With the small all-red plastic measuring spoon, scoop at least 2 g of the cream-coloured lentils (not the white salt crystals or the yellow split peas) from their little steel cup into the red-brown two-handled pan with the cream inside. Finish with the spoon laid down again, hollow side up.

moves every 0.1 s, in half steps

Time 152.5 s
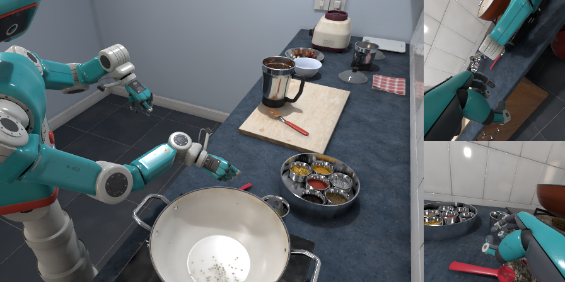C537 R516640403572565523552470420001t511523572i512539573m504529549r493527543l486526539e445618370 L451620438500600499414500552016t510487572i511452573m504471549r494473543l486474539e394608469

R491482504466502514500e517474521
R492482502468502514500e517472519
R492482500468502514500e516472517
R493480498466502512500e514472517
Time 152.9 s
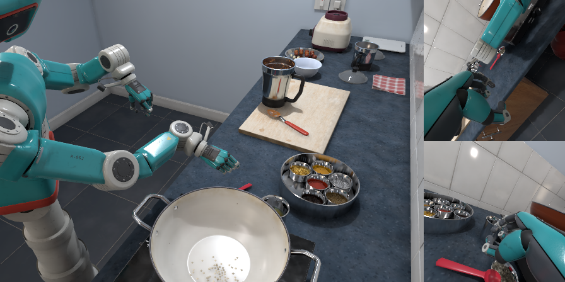C537 R514637404566575504555457428001t511523572i512539573m504529549r493527543l486526539e448613374 L451620438500600499414500552016t510487572i511452573m504471549r494473543l486474539e394608469

R493478496466500512500e512474516
R491478496467498510500e511476512
R490476494467496510500e513480509
R490476494465496510500e510480508
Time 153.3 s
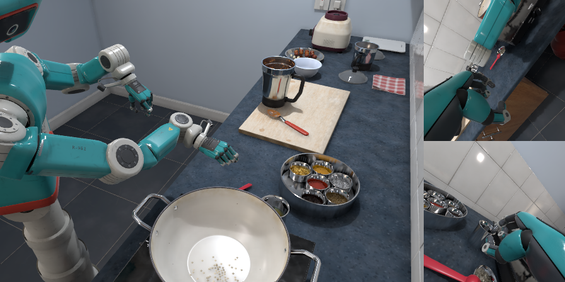C537 R513634403560579488558446439001t511523572i512539573m504529549r493527543l486526539e450609375 L451620438500600499414500552016t510487572i511452573m504471549r494473543l486474539e395608469

R489474496465494508500e510482506
R489474496466492506500e510484500
R488474495470492503500e511486495
R488476493474494502500
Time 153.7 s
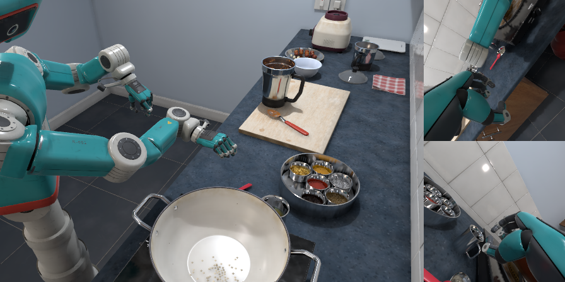C537 R511628403557576469565435459001t511523572i512539573m504529549r493527543l486526539e453606374 L451620438500600499414500552016t510487572i511452573m504471549r494473543l486474539e395608469

R490482494480494503500
R495490495488496501500
R497494497
R497496497500500500500
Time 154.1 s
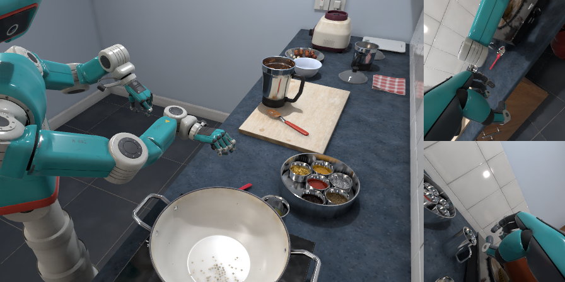C537 R510626402557573463566432468001t511523572i512539573m504529549r493527543l486526539e454606373 L451620438500600499414500552016t510487572i511452573m504471549r494473543l486474539e394608469

hold
hold
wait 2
R497504497 L497502497
R497514497e493524506 L497514497e503510503
